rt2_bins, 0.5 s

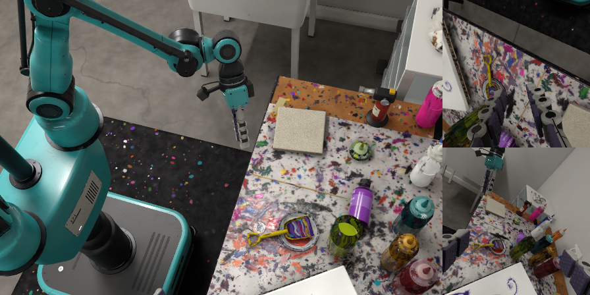R 563 -213 423, 23 90 -38, 91 -6 41, 116. L 512 251 200, 24 -43 -87, -51 71 -49, 30. Camera 733 -314 1289, -21 42 -88, 95 31 -8

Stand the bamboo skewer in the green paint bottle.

0 128 128 128 128 128 128 0 151 122 84 185 114 81 189
